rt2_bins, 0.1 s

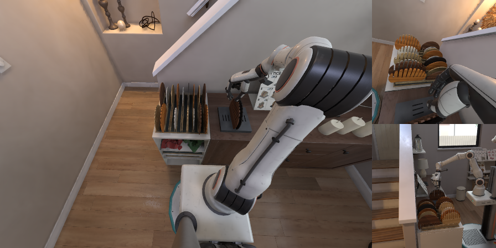R 574 -122 254, -13 -3 -99, 61 79 -10, 14, tips 21 49 177, 33 83 178, 9 84 177, -14 57 93, -30 55 84. Base. Camera 11 157 811, 54 2 -84, 3 -100 0

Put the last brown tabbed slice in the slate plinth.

0 127 132 129 127 130 115 229 128 128 128 128 128 128 128 128 128 128 128 128 128 128 128 128 128 128
